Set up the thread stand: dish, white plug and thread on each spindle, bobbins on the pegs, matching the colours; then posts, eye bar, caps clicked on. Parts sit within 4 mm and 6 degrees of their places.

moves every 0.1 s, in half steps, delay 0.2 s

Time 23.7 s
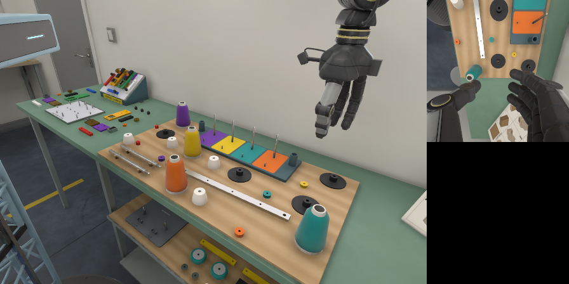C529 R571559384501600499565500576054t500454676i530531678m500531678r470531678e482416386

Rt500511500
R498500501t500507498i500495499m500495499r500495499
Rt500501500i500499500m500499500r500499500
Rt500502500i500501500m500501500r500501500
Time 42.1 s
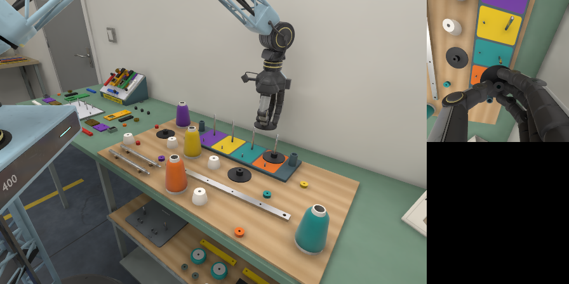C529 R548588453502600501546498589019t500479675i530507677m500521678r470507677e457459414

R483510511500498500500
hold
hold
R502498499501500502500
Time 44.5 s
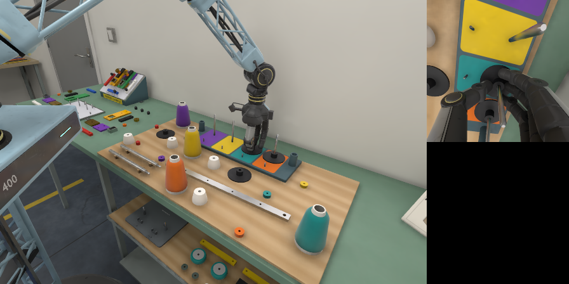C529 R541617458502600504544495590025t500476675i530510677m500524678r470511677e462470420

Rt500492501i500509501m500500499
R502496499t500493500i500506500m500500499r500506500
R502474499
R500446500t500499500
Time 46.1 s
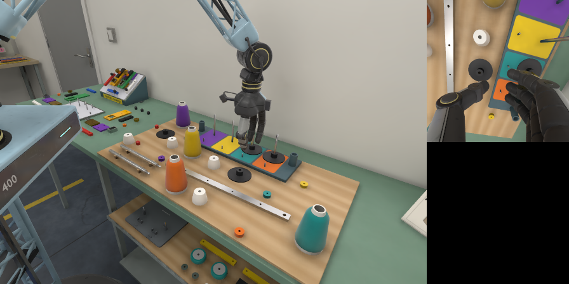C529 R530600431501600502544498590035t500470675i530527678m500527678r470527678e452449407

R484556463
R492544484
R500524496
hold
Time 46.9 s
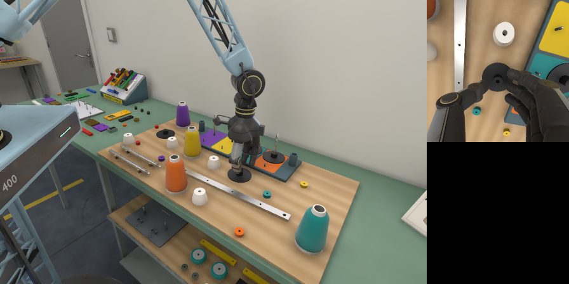C529 R526614421500600500544500590035t500470675i530527678m500527678r470527678e458453405

R497532499i500496500r500496500
R498522501t500504500i500496500m500496500r500496500
R500512500t500504500i500496500m500496500r500496500
Ri500496500r500496500
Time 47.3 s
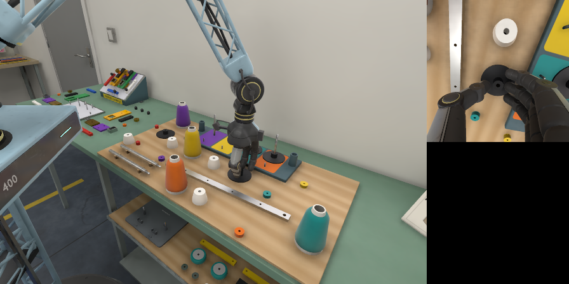C529 R525619421500600500544500590028t500473675i530523678m500524677r470524678e460455405

Rt500504500i500496500m500496500r500496500
Ri500496500m500496500r500496500
Rt500499500i500496500m500501500r500496500
Ri500496500r500496500
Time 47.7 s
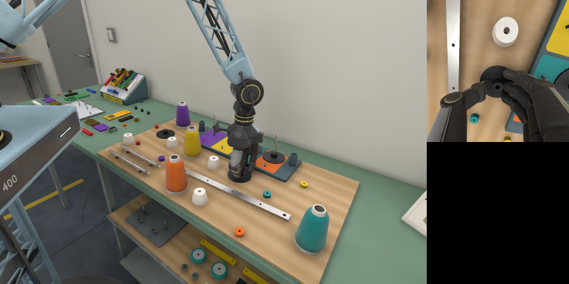C529 R525620421500600500544500590021t500476675i530519678m500521678r470519678e461456406

Ri500496500r500496500
Rt500499500i500496500r500496500
Ri500496500r500496500
Ri500496500r500496500
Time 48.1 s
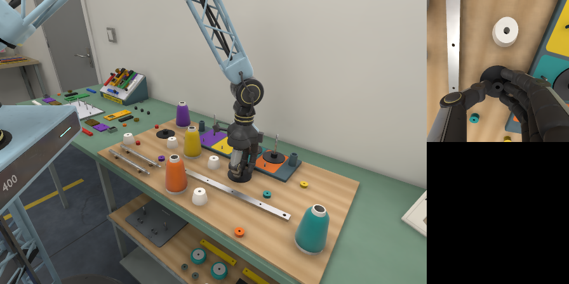C529 R525620421500600500544500590024t500475676i530514678m500522678r470514678e461456406

Ri500496500r500496500
Ri500496500r500496500
Rt500502500i500500499m500499500r500500499
Rt500505499i500499499m500497500r500499499
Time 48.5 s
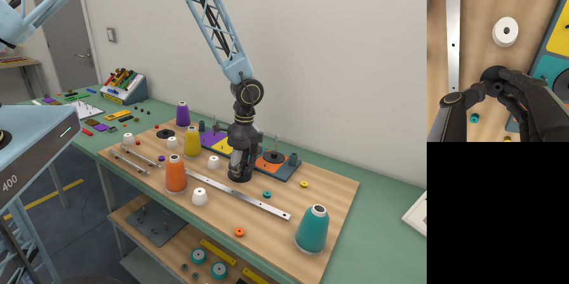C529 R525620421500600500544500590024t500475676i530509678m500522678r470510678e461456406

Rt500502500i500498500m500498500r500498500
Rt500499500i500501501m500501500r500501501
R500496500t500501499i500501500m500499499r500501500
R499472506t500505498i500500499m500497499r500500499
R498442515t500508498i500497499m500495499r500497499
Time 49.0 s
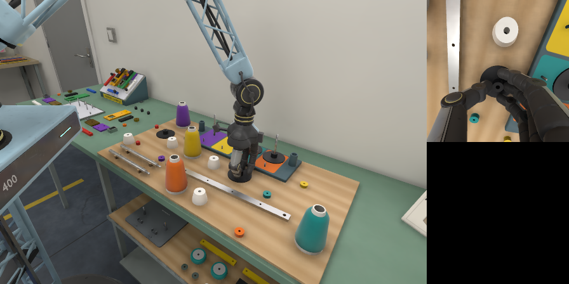C529 R525620421500600500544500590022t500476676i530508678m500521678r470508678e461456406

R497418537499498498500
R496412559498496501500t500505499
R494420579498496501500m500493498e449474527
R495430588500494500500i500499500r500499500e455484530
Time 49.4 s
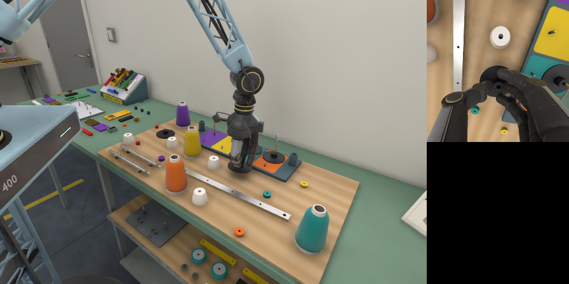C529 R525610424501600500544499590019t500480674i530506677m500522678r470507677e455451406

R494440597500494500500e463494532
R495448602501494502500t500504499e471502532
R494456605501494502500
R493460607500492500500
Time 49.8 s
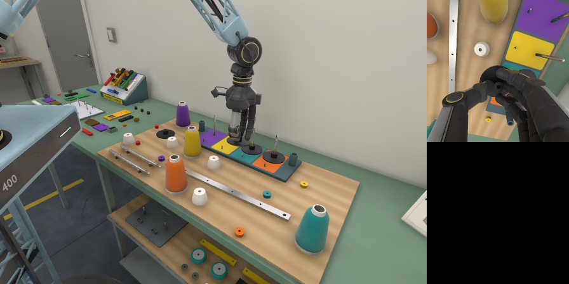C529 R524595442501600500540500591019t500480675i530505677m500521678r470505677e446447411

R492470606500492500500
R494484597500494500500
R496506566
R499522536503498501500
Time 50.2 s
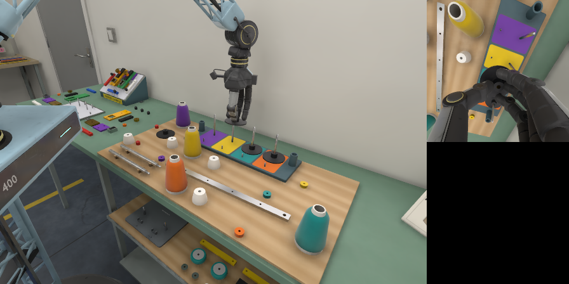C529 R523587464500600500536500593019t500480675i530505677m500521678r470505677e442449419

R500520512
hold
hold
hold
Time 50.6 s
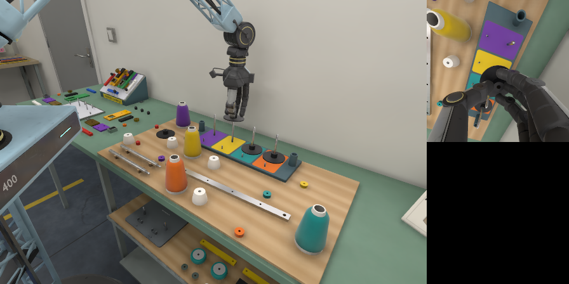C529 R523590473500600500534500594019t500480675i530505677m500521678r470505677e443454423

R497502495507500496500
R496504493514498492500
R495506491515498491500
R496510493514500492500
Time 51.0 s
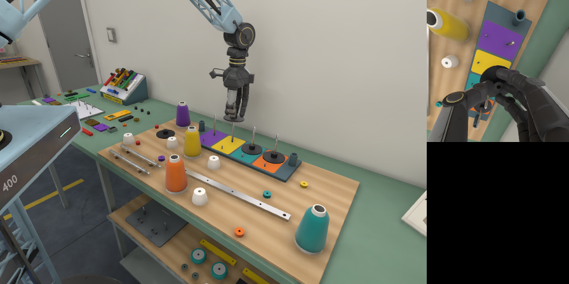C529 R523590473501600502534498594019t500480675i530505677m500521678r470505677e443453422

R498522497
R499532498
R499558498e519528519
R500580500m500492498e526540524
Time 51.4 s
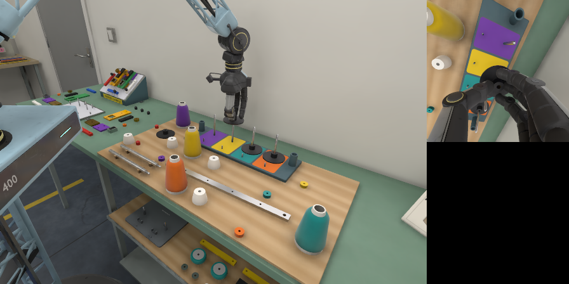C529 R522592472506599511533488593019t500480675i530505677m500521678r470505677e443449418

R500588500e531546523
R500582500t500503499m500494498e530544519
R499560498t500501500m500498499e523534514
R499538498t500499500m500501500e514522508
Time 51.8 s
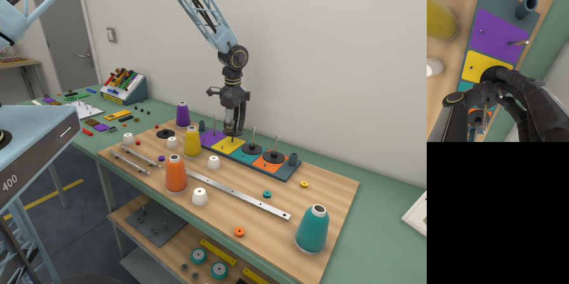C529 R522607473506599511533488594018t500480675i530505677m500521678r470505677e448457422

R499516498i500501500r500501500e507508503
Rt500499500i500502500m500501500r500502500e503502501
Rt500499500m500501500
Rt500497500i500504500m500503500r500504500
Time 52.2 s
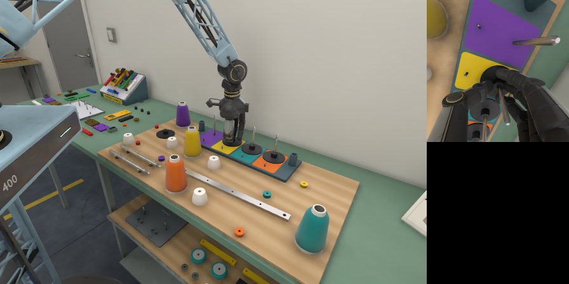C529 R522616472506599511533488593021t500479675i530505677m500523679r470505677e451462424

Rt500493500i500510501m500506500r500510501
Rt500492500i500515501m500506499r500515501
Ri500516501m500504499r500515501
Rt500497501m500501500
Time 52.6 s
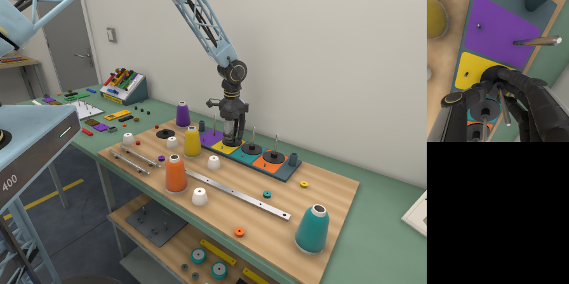C529 R522616472506599511533488593027t500476675i530510677m500526679r470510677e451462424

R500494500i500506500r500506500
R498470501i500504500r500504500
R494442501500498500500m500499500
R480414505500496500500m500498500
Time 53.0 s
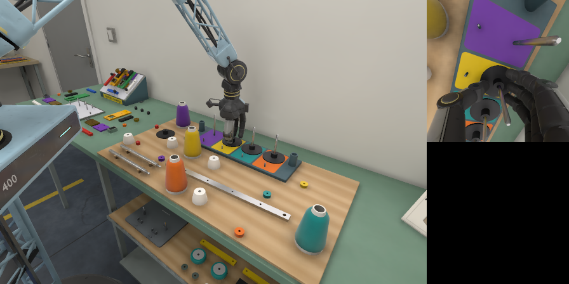C529 R522616472506599511533488593036t500470676i530525678m500529678r470525678e451462424

R466402509498494501500
R442408517497492502500e434442489
R422426522497488502500e430450496
R405452528495484503500
